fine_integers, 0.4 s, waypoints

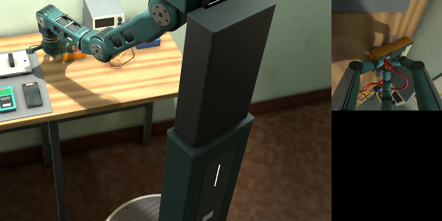R 643 18 59, 47 -53 -71, 45 -54 71, 23, tips 0 -17 151, 18 11 153, -18 11 153. Base. Camera -767 811 1311, 51 -50 -70, -64 -76 8
64268,1799,5932,22398,8178,3566,2311,0,-1713,15116,1837,1060,15262,-1839,1062,15274,0,0,0

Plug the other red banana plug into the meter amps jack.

63857,2159,6520,22555,8163,3478,3028,0,-2610,15342,1964,1114,15284,-1989,1129,15310,59,0,-4
